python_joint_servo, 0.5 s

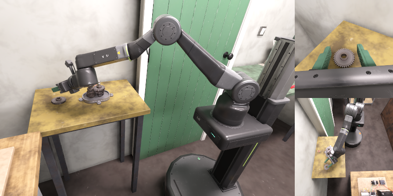R joints 17 67 42 116 -28 75, 862 -311 93, 62 -63 -48, -71 -70 1, 57. Torso joints 470. Base. Camera 697 499 508, -30 -80 -52, -95 30 9
arm.servo_j([0.294, 1.164, 0.725, 2.032, -0.491, 1.307])
arm.gripper.move(0.057)
torso.move(0.470)
base.move(0.000, 0.000, 0.000)

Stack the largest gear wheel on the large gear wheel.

arm.servo_j([0.283, 1.234, 0.627, 2.138, -0.597, 1.257])
arm.gripper.move(0.060)
